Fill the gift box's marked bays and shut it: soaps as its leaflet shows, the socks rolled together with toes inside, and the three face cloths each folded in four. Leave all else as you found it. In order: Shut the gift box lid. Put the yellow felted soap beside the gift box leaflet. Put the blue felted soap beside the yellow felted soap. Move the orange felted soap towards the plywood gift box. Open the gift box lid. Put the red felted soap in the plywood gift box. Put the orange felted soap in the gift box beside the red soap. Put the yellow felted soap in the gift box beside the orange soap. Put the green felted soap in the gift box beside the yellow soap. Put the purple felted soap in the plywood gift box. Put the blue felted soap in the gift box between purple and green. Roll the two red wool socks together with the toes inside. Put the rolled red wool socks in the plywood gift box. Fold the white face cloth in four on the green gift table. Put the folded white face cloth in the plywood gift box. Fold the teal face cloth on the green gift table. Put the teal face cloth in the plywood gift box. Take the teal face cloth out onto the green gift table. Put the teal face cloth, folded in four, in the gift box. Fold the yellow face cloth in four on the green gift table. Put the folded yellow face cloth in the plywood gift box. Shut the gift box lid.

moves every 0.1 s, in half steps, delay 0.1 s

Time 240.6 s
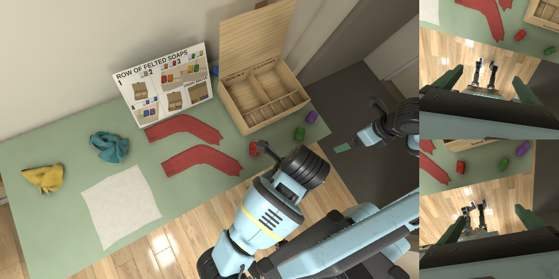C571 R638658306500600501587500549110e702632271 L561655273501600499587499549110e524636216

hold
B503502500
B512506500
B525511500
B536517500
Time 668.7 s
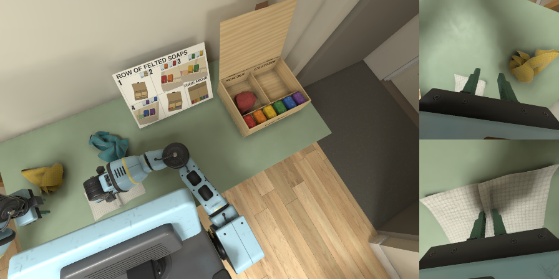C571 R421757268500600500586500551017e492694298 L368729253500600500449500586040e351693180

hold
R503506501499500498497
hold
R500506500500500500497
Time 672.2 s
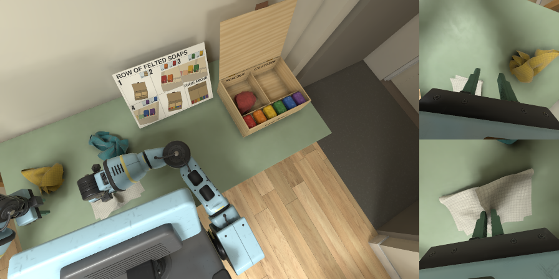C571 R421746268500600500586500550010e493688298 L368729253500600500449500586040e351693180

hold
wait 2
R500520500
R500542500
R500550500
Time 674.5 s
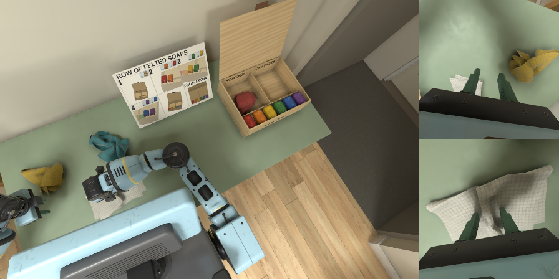C571 R421756269500600500586500550046e492694298 L368729253500600500449500586040e351693180

R500490500
hold
hold
hold
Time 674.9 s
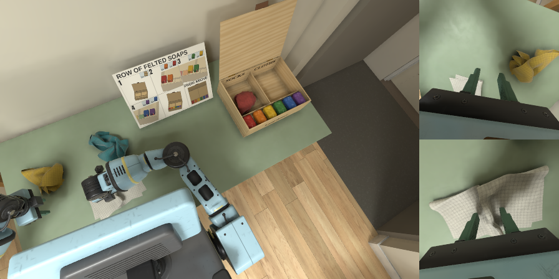C571 R421754269500600500586500550046e493693298 L368729253500600500449500586040e351693180

R500482500500500500514 L504500500500500500520
R500462500 L511502500
R502452499500492500500e502470499 L515502500
R503454501500482500500e504470500 L518502501
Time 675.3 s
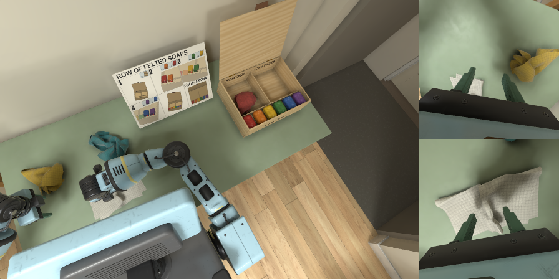C571 R421748269500600500586500551060e493691298 L370729253500600500449500586060e351693180

R506462504500474500500e508478503 L520502502
R511470506500468500500 L520504502
R515474509500466500500 L520504500
R519478509500466500500 L520504500
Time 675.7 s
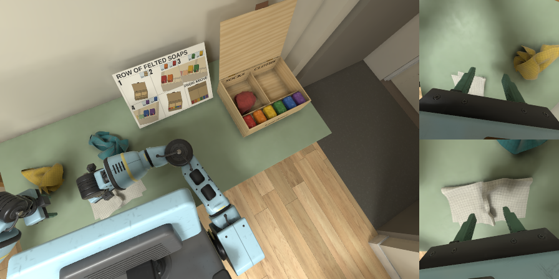C571 R423741269500600500575500566060e494685298 L373729253500600500449500586060e351693182

R523478512499468498500 L518502501500502500500
R525480513499468498500 L519502503
R523484514500468500500 L520502502
R523486514500468500500 L520502500
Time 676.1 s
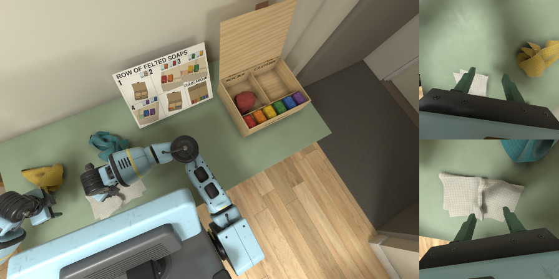C571 R428736272500600500553500585060e499684301 L378730253500600500450500587060e351693183

R523488514500468500500 L520502500
R523492512500466500500e523492512 L520504500
R522494510500466500500 L520504500
R519494509500468500500 L520502500
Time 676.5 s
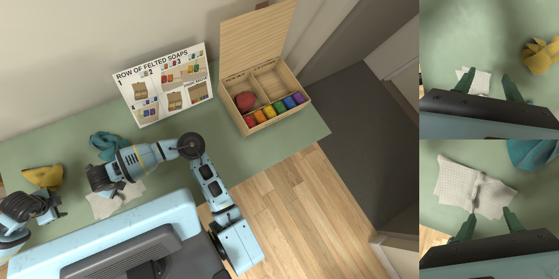C571 R434733275500600500530500595060e504683304 L383731253500600500450500587060e351693185

R515496509499468498500 L519502503
R512496508499468498500 L519502503500502500500
R512496508500468500500 L520504500
R514496507498466501500 L520504500
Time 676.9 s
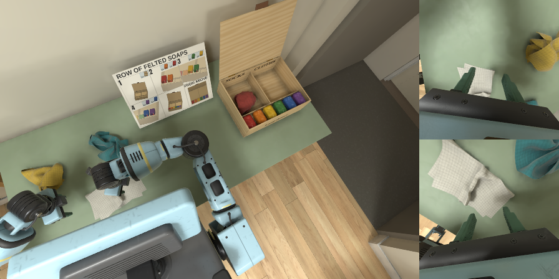C571 R437732277500600500505500600060e507683306 L387731253500600500451500587060e352694187

R513498505498466501500 L520502500
R511498506500468500500 L518502501
R509498507500468500500 L518502501
R509498505500466500500e510496504 L520502502
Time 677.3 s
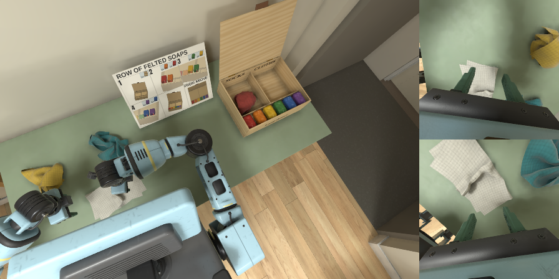C571 R440731278500600500480500598060e510684307 L391732253500600500451500587060e352694189

R509500505500466500500 L520502502
R509500505500470500500 L518502501
R506498504500476500500 L513502501
R503498503500482500500 L509502501
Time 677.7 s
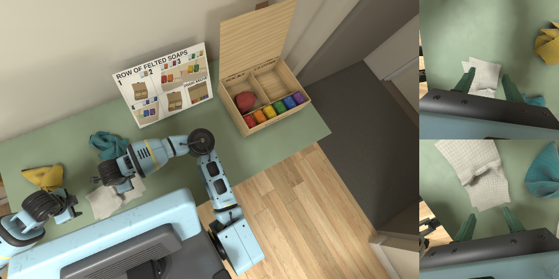C571 R442731279500600500457500590060e512684308 L395732254500600500451500587060e353694191

R503500501 L504502500
hold
hold
hold
R498514501 L508512503
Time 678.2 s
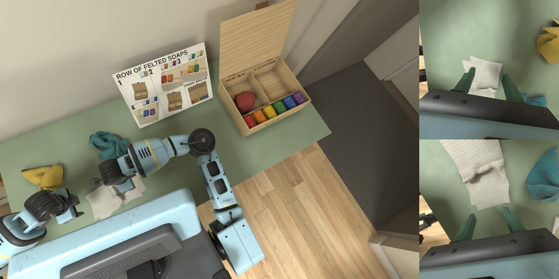C571 R442731279500600500451500587060e513685309 L396733254500600500451500587060e353694192

R496530502 L518526507
R496544500 L523540512e505512517
R496552500 L525550513e505516517
R496556500 L522554510
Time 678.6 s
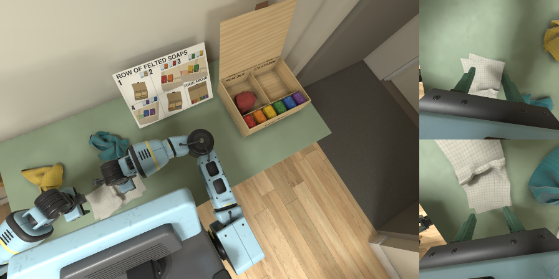C571 R441738280500600500452500588060e513688309 L400739255500600500451500587060e354696195

R496554502 L516556508503502501500
R498554501 L511558506
R500552500500498500500 L508558503500500500500
R500542500 L503546501
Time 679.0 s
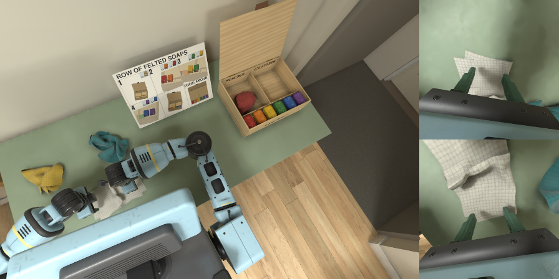C571 R440751280500600500451500587060e512695309 L404752257500600500451500587060e355702197

R500528500e497508499 L500532500
R500518500 L500518500
R500512500 L500512500
R500508500 L500508500
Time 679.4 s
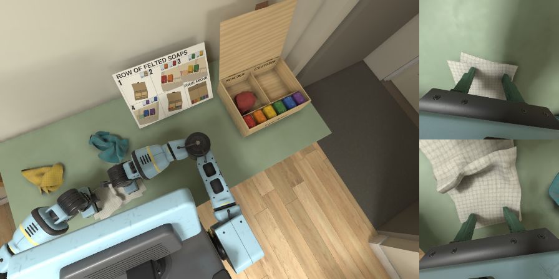C571 R440757280500600500451500587060e512698309 L404758257500600500451500587060e355706197

R500506500 L500506500
hold
R500506500
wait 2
R503506503 L495506498
R508506503 L490504498
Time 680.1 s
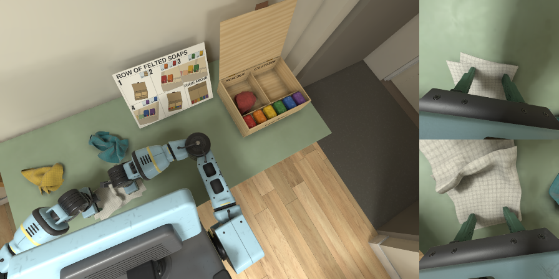C571 R440757280500600500451500587060e512698309 L404759257500600501451499587060e355706197

R511506506 L488504497
R514506507 L484504494
R517506510 L484504492
R517506510 L482504493
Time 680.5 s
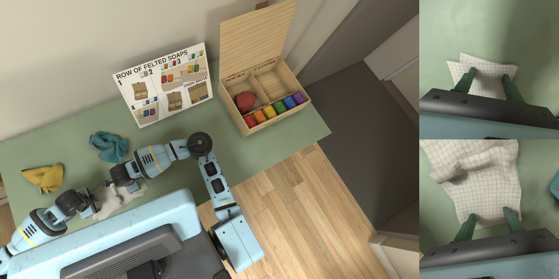C571 R442757281500600500451500587060e514698310 L402759256500600500451500587060e355706195

R517506510 L482504493
R517506510 L480504493
R517506510 L482504494
R515506509 L485504495
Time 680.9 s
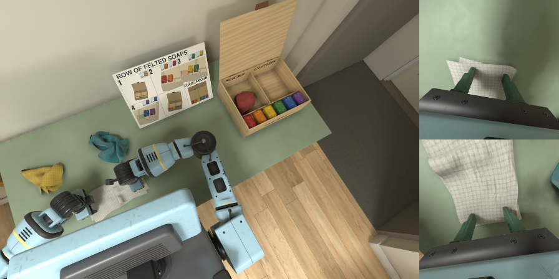C571 R445757282499600500451500587060e518699311 L399759255500600500451500587060e354706192

R511506506 L490504496
hold
hold
hold
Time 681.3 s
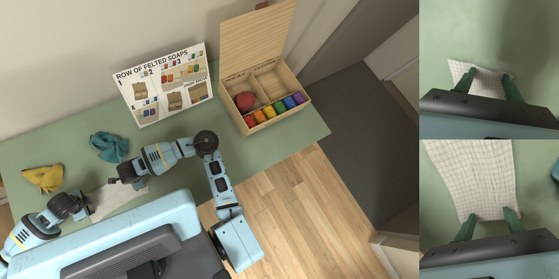C571 R447757283499600500451500587060e520699311 L397759254500600500451500587060e353706190

R503492503 L497488499
R503474503 L497472499e498480501
R498454501 L496454500
R497444497 L493442499
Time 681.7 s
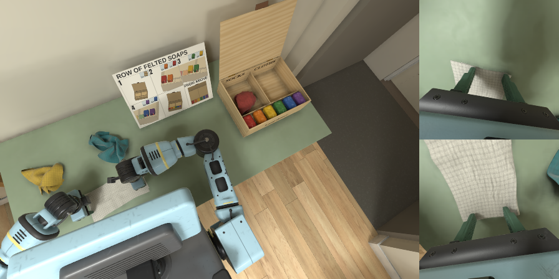C571 R448753284500600500451500587060e520697312 L396755254500600500451500587060e353704190

R493442494 L490440498
R490440496e487464495 L486442497
R486442493e486460493 L481442497
R485444491 L479444496
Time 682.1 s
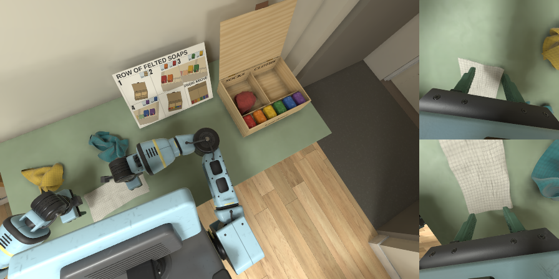C571 R446740283500600500451500587060e518690311 L393742254500600500451500587060e352699189

R486456493 L481456497
R490474496 L486474497
R495488498 L493488499
R499496498 L497496499
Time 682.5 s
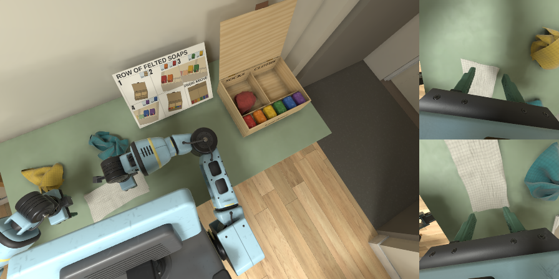C571 R443732281500600500451500587060e515685309 L390733253500600500451500587060e352694188

hold
R500500500
R498500501500502500495 L498500501
R495502498500510500500 L487496499
R491506495500520500500 L471492499
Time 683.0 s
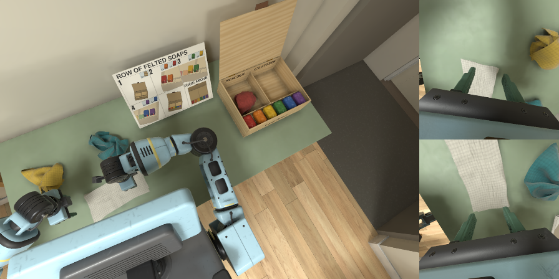C571 R443731281500600500451500587060e515684309 L390733253500600500451500587060e352694188

R488508492500528500495 L458486498
R485508491502534499500 L452482499
R483510490502536499495 L449482498
R483510490500536500500 L446482496
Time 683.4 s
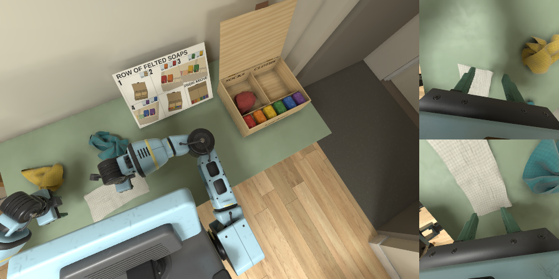C571 R441733280500600500470500595050e512685308 L381730253500600500451500587060e351693184

R483510490500534500495 L446482496
R483508490500534500500e484496492 L452484499e499488487
R485508489500536500500e486496493 L461486499500500500500
R485508489501536502500e489498494 L473490498
